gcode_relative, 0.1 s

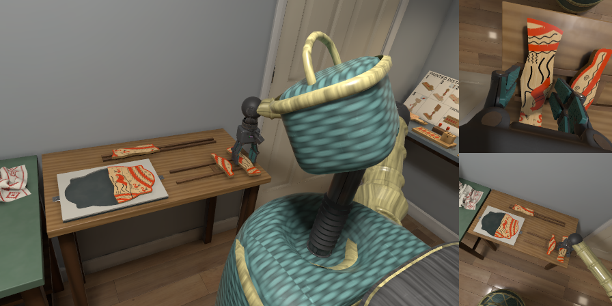R 713 -325 812, 0 0 -100, 18 98 0, 68. Base. Camera -160 361 1516, 70 -49 -53, -51 -85 12

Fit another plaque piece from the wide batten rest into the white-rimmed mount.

G91 G1 X0.1 Y-0.2 Z-0.4 A-0.1 B-0.2 C0.0 S67.9
